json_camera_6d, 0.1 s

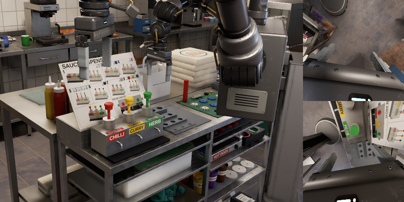R 31 -115 1640, -4 94 34, -68 -28 67, 110. L -130 -78 849, -3 94 34, -30 32 -90, 110. Base. Camera 746, 3 -94 -34
{"right": {"position": [0.031, -0.115, 1.640], "rotation": [-0.727, 0.205, -0.655, -0.685, -0.276, 0.674], "gripper": 0.110}, "left": {"position": [-0.130, -0.078, 0.849], "rotation": [0.954, 0.133, -0.268, -0.298, 0.320, -0.899], "gripper": 0.110}, "base": [0.000, 0.000, 0.000]}

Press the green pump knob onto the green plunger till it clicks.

{"right": {"position": [0.046, -0.123, 1.647], "rotation": [-0.728, 0.214, -0.651, -0.685, -0.272, 0.676], "gripper": 0.110}, "left": {"position": [-0.131, -0.078, 0.850], "rotation": [0.954, 0.133, -0.269, -0.299, 0.319, -0.900], "gripper": 0.110}, "base": [0.000, 0.000, 0.000]}
